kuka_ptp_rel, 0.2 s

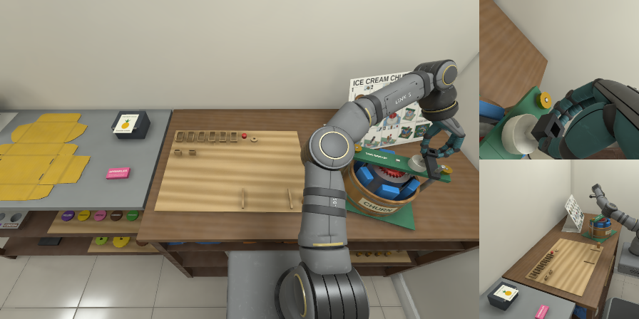R joints -3 67 -93 65 35 83 39, 392 -371 1095, -23 7 -97, -34 -94 1, 21, tips 12 22 104, 20 56 105, 5 56 105. Torso joints 578. Base. Head 0 52. Camera 15 158 1543, 61 0 -79, 0 -100 0

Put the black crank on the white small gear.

PTP_REL {A1 -0.43, A2 0.45, A3 0.15, A4 0.98, A5 0.25, A6 -0.73, A7 0.06}
GRIP(6.7)
